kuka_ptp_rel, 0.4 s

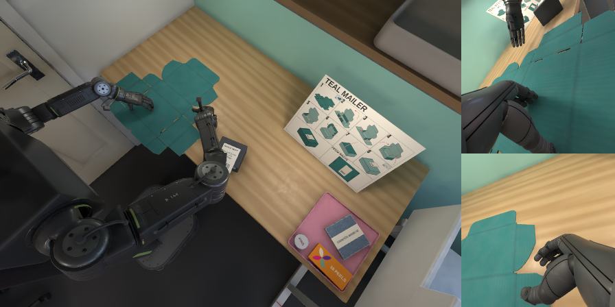R joints 64 19 -99 67 63 -24 110, 592 40 872, -5 84 -54, 81 -29 -52, 44, tips 13 11 105, 17 68 105, 3 68 105, -10 68 102, -23 70 92. L joints -3 41 -10 95 66 -53 -48, 436 284 812, 5 -1 -100, -66 75 -4, 81, tips 12 12 103, 18 -89 104, 3 -89 105, -11 -90 102, -24 -88 86. Torso joints 814. Base. Camera 270 -404 1736, 27 21 -94, 64 -77 1

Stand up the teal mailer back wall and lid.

R: PTP_REL {A1 -6.81, A2 -1.91, A3 8.16, A4 -5.85, A5 -6.18, A6 6.29, A7 10.37}
L: PTP_REL {A1 -7.04, A2 -1.15, A3 3.61, A4 2.78, A5 3.61, A6 11.04, A7 -10.12}
L: SET_middle({middle_x 1.0, middle_y -0.8, middle_z 0.1})
